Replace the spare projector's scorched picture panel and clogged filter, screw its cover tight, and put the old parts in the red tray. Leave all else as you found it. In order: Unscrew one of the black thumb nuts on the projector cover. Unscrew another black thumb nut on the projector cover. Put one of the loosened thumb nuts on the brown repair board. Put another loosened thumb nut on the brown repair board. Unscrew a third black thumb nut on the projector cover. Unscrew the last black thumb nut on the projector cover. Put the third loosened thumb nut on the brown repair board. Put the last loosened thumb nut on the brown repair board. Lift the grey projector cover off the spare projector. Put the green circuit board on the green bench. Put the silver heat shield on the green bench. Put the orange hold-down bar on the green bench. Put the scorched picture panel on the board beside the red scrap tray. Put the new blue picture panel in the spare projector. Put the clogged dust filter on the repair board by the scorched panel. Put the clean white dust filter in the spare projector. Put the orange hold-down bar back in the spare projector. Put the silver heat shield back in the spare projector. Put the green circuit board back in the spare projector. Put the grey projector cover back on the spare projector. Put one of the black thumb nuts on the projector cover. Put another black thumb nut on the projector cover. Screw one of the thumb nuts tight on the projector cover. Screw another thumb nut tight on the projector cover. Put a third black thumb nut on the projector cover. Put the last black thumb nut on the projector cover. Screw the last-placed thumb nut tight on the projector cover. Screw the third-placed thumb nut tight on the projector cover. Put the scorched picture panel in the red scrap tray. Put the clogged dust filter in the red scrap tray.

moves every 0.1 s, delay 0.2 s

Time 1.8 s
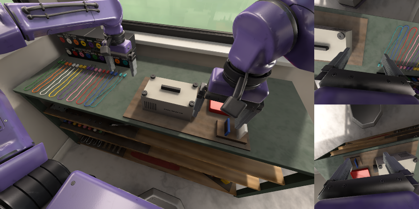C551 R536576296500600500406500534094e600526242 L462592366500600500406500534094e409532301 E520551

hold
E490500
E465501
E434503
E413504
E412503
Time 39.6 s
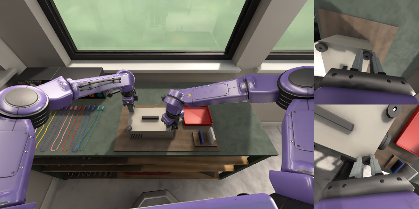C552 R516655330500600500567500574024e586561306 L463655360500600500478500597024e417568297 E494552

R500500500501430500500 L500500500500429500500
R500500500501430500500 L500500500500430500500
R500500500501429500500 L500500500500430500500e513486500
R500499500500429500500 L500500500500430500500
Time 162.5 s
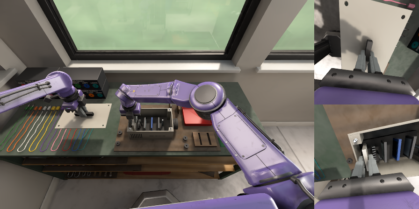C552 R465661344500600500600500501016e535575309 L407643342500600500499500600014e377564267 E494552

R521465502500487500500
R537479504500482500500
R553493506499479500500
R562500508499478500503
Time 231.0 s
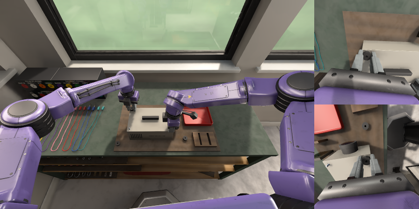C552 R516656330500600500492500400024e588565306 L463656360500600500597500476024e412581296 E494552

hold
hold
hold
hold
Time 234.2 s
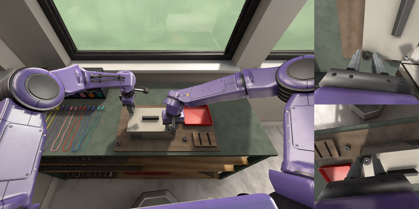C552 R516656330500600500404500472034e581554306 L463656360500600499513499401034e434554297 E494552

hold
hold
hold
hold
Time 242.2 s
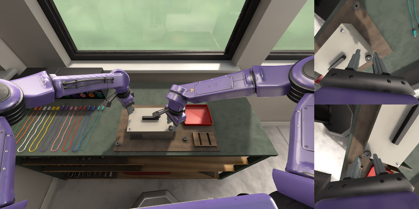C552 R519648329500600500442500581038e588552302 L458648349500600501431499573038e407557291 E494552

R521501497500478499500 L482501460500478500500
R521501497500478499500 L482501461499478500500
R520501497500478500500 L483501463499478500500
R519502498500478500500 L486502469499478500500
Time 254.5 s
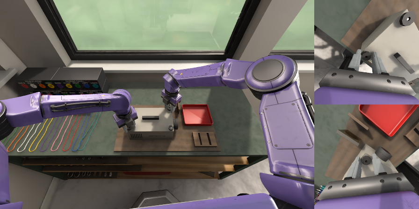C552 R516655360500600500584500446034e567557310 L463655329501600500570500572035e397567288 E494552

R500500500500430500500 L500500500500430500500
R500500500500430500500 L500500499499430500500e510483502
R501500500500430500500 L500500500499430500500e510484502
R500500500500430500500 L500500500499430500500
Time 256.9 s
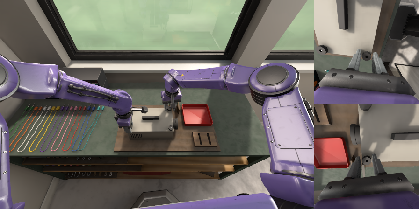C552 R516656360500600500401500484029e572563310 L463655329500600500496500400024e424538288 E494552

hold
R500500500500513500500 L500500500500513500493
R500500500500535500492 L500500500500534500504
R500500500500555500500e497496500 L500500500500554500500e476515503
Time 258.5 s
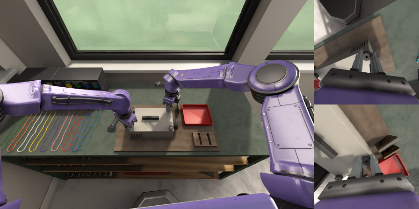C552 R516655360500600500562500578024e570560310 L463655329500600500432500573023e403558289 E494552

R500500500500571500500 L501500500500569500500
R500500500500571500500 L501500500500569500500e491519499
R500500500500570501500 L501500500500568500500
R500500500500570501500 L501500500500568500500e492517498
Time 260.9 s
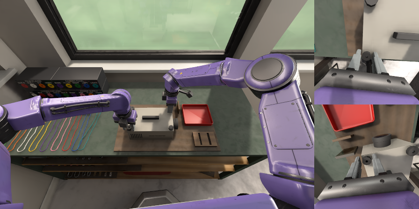C552 R516655360500600500517500401034e566556309 L463655329501600500600499510035e395573287 E494552

R500500500501430500500 L500500500500430500500e507485503
R500500500500430500500 L500500500500430500500e506485502
R500500500500430500500 L500499499499429500500
R500500500500430500500 L500499500499429500500e507486502
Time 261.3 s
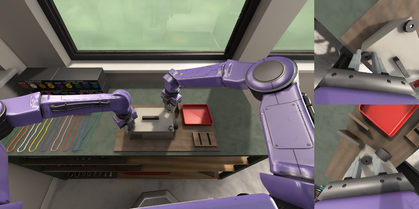C552 R516656360500600500584500446034e568558310 L463656329500600500560499580035e397568288 E494552

R500500500500429500500 L500500500500430500500
R500500499500429500500 L500500500500430500500
R500500499500429500500 L500500500500430500500e511482502
R500500500500430500500 L500499500500430500500
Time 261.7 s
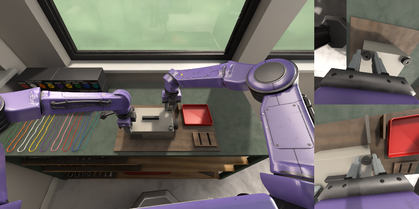C552 R516656360500600500596500527034e569560310 L463656329500600500480500598035e400562289 E494552

R500500500500430500500e501501500 L500499500500430500500e512483501
R500500500500430500500 L500499500500430500500
R500499500500430500500 L500500499499429500500e514482501
R500499500500430500500 L500500500500430500500
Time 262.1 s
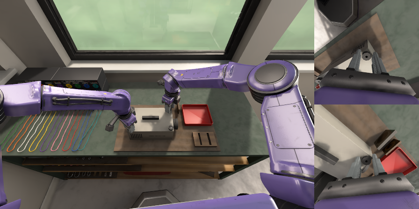C552 R516656360500600500544500590034e570560310 L463655329500600500414500551035e404556289 E494552

R500500500500430500500 L500500500500430500500e517481500
R500500500500430500500 L500500500500430500500
R500500500500429500500 L500500500500430500500e520481499
R500500500500429500500 L500499500500430500500
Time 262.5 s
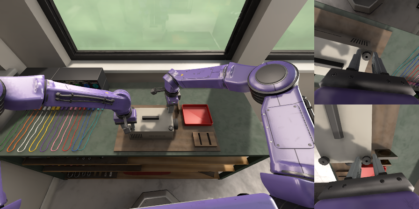C552 R516655360500600500464500593034e571561310 L463656329500600500405500470035e410549289 E494552

R500500499500429500500 L500499500500430500500e524480498
R500500500500430500500 L500499500500430500500
R500500500500430500500 L500500500500430500500
R500500500500442500500 L500500500500442500500
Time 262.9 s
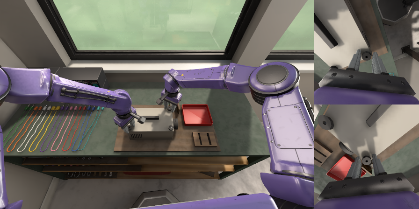C552 R516655360500600500406500535034e572562310 L463656329500600500458500409035e419542289 E494552

R500500500500464500500 L500500500500464500500
hold
hold
hold
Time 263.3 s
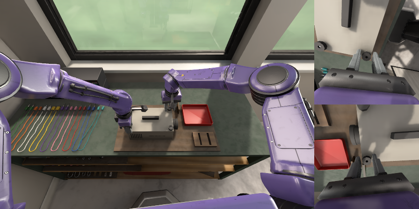C552 R516656360500600500401500484034e572563310 L463656329500600500509500400034e426537288 E494552

hold
R500500500500500500483 L500499500500501500483
hold
hold
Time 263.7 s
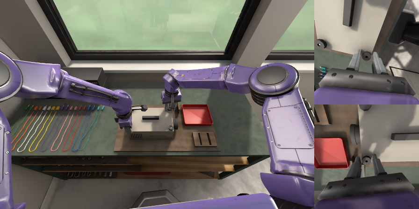C552 R516656360500600500401500483034e572563310 L463656329500600500510500400026e426537288 E494552

L500500500
R500500499500504500500 L500500500500503500500
R500500499500524500492 L500500500500523500493
R500500499500546500500e497496500 L500500500500545500504e479511503
R500500499499562500500 L500500500500561500500
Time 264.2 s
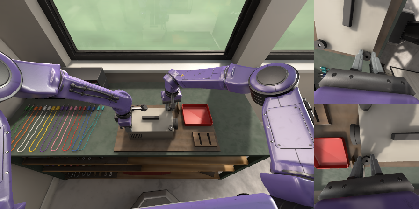C552 R516656360500600500401500486024e572563310 L463656329500600499507499400023e426538288 E494552

R500500499499568500500 L500500500500567500500e470520503
R500500499500570500500 L500500500500569500500
R500500499500570500500 L500500500500570500500e471523502
R500500499500570500500 L500500500500570500500
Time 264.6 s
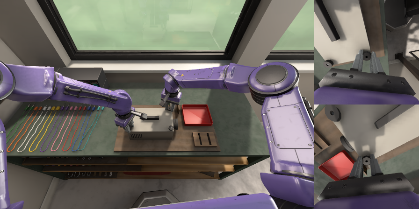C552 R516656360500600500416500554024e571562310 L463656329500600500441500419023e416544289 E494552

R500500500500570500500 L500500500500569500500e476522501
R500500500500571500500 L500500500500569500500
R500500500500571500500 L500500500500569500500e481522500
R500500500500570500500 L500500500500570500500
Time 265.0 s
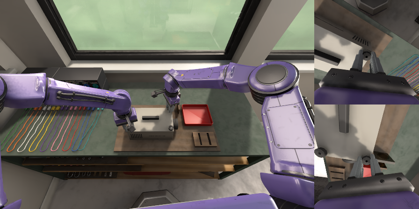C552 R516656360500600500483500599024e571561310 L463656329500600500401500489023e408551289 E494552

R500500500500570501500e497496499 L500500500500570500500e483521499
R500500500500570501500 L500500500500570500500
R500500500500571501500 L500500500500569500500e488520499
R500500500500571500500 L500500500500569500500
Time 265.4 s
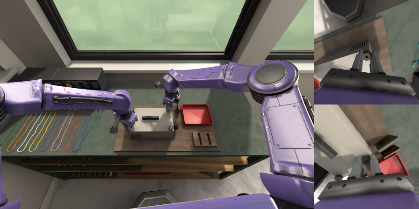C552 R516656360500600500562500578024e570560310 L463656329500600500425500566023e403558289 E494552

R500500500500571500500 L500500500500570500500e489518498
R500500500500570500500 L500500500500570500500
R500500500500570500504 L500500500499570500500e492519499
R500500500500570500500 L500500500499569500500
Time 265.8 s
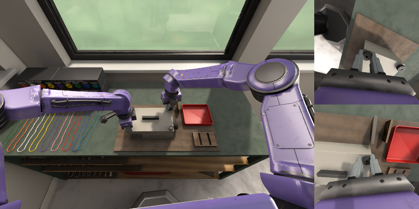C552 R516656360500600500600500506023e569559310 L463656329500600500498500600023e399564289 E494552

R500500500500570500500 L500500500499569500500e493517498
R500500500500571500500e494495499 L500500500500570500500
R500500500500571501500 L500500500500570500500
R500500500500571501500 L500500500500570500500e495514498
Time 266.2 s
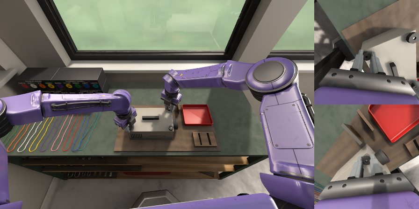C552 R516656360500600501572500430023e567558310 L463656329500600500572500569024e397570288 E494552

R500500500500570500500 L500500500500569500500
R500500500500570500500 L500500500500568500500e495516498
R501500500500566500500 L500500500500563500500
R500500500500547500500 L500500500500546500500
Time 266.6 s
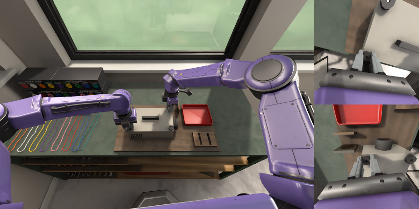C552 R516656360500600500496500400023e566556309 L463656329500600500600500493023e395574287 E494552

R500500500500525500511 L500500500500526500511
hold
L500500500500503500500
hold
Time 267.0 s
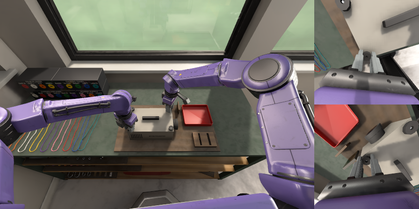C552 R516657360500600500447501415034e564556309 L463657329500600500584500446035e395577287 E494552

R500499500500496500500 L500500499500496500500
R500499499500477500500 L500500499500477500500e500498501
R501500500500455500500 L500500500500454500500
R501500500500438500500 L500500500500438500500e502490501
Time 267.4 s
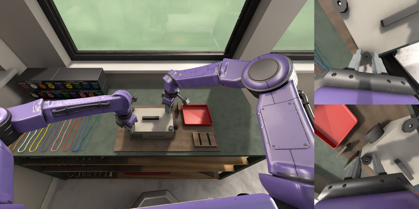C552 R516656360500600500449501414034e565556309 L463657329500600500585500447034e395577287 E494552

R500500500500432500500e505505500 L500499500500432500500
R500500500500430500500 L501499500500430500500
R500499500500430500500 L501499500500430500500e505484502
R500500500500430500500 L500500500500430500500
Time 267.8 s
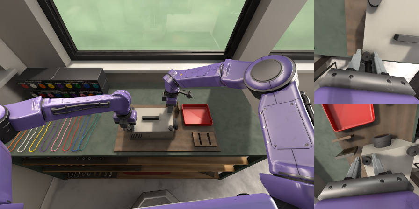C552 R516656360500600500516500401034e567557309 L463656329500600500599500514034e396572288 E494552

R500500500500430500500 L500500499500430500500e506485502
R500500499500429500500 L500500500500430500500e506486502
R500500499500429500500 L500500500500429500500
R500500500500429500500 L500500500500429500500e508485502
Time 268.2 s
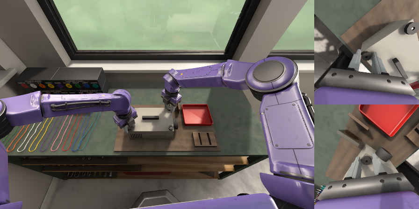C552 R516656360500600500584500446034e568558310 L463656329500600500556500583034e398567288 E494552

R500500500500430500500 L500499500500430500500
R500500500500430500500 L500499500500430500500e509484501
R500500500500430500500 L500499500500430500500
R500500500500430500500 L500500499499430500500e511482501
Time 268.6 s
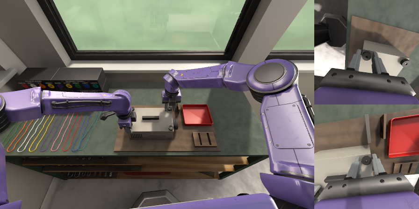C552 R516656360500600500596500527034e570560310 L463656329500600500475500597034e401561289 E494552

R500500500500430500500 L500500500500430500500
R500499500500430500500 L500500500500430500500e514482501
R500500500500429500500 L500500500500429500500
R500500500500429500500e501500500 L500500500500429500500e516481500
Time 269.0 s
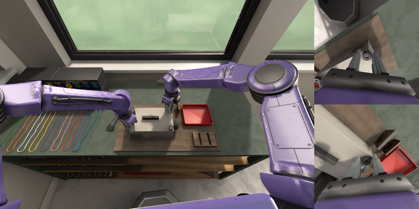C552 R516656360500600500545500589034e570561310 L463656329500600500412500547034e406554289 E494552

R500500500500430500500 L500500500500430500500
R500500500500430500500 L500500500500430500500e520480499
R500500500500430500500 L500499500500430500500
R500500499500429500500 L500499500500430500500e524480498
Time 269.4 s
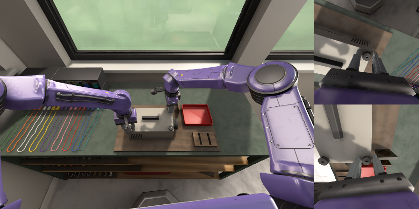C552 R516656360500600500463500593034e571562310 L463656329500600500406500465034e412548290 E494552

R500499499500429500500 L500499500500430500500
R500500500500430500500 L500500500500430500500e527481497
R500500500500434500500 L500500500500434500500
R500500500500453500500 L500500500500453500500
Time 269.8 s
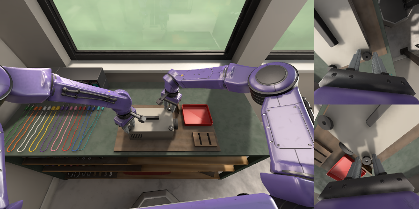C552 R516656360500600500406500535034e571562310 L463656329500600500463500407034e421541289 E494552

R500500500500475500500
L499499500500492500500
hold
hold
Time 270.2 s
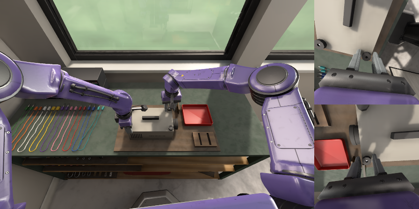C552 R516656360500600500401500484034e572563310 L463656329500600500514500401034e426538288 E494552

hold
R500499500500500500483 L501500500500500500483
hold
hold
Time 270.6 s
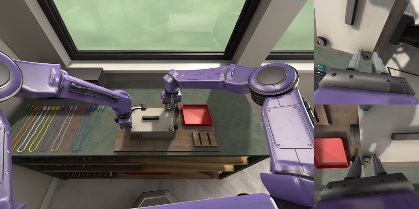C552 R516656360500600500401500483034e572563310 L463656329500600499514499401032e427537288 E494552

hold
R500499500500513500492 L501500500500513500492
R500500500500535500500 L500500500500535500500
R500500500500555500500 L500500500500556500500
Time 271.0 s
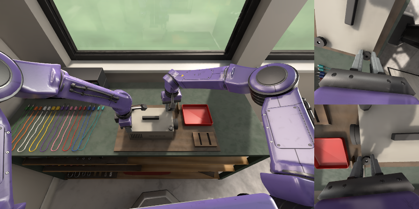C552 R516656360500600500401500486024e572563310 L463656329500600499512499401024e426538288 E494552

R500500500500566500500e497496500 L500500500500566500500e471517503
R500500500500569500500 L500500499500569499500
R500500500500570500500 L500500499500570499504e469522502
R500500500500570500500 L500500499500570499500
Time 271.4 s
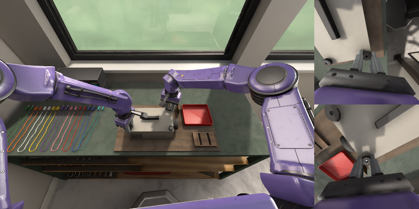C552 R516656360500600500416500554024e571562310 L463656329499600500444500417023e418542289 E494552

R500500500500570500500 L500500499500570499500e473524501
R500500500500570500500 L500500499500570499500
R500500500500570501500 L500500499499570500500e477524500
R500500500500571501500 L500500499499571500500
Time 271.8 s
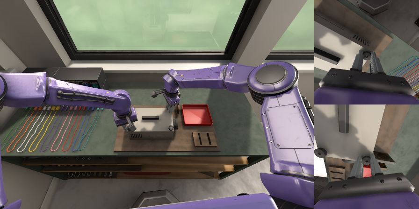C552 R516656360500600500483500599024e570561310 L463656329500600500401500486024e409549289 E494552

R500500500500571501500 L500500499499570500500
R500500500500571500500e496495500 L500500499500570500500e485521499
R500500500500570500500 L499500499500570500500
R500500500500570500500 L499500499500570500500e486521498
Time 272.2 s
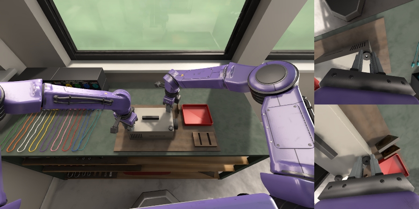C552 R516656360500600500562500578024e570561310 L463656329500600500423500564024e404556289 E494552

R500499500500570500500 L499500499499570500500
R500499500500570500500 L499500499499570500500e489520498
R500499500500570500500 L499500499500571500500
R500500500500571500500 L499500500500571500500
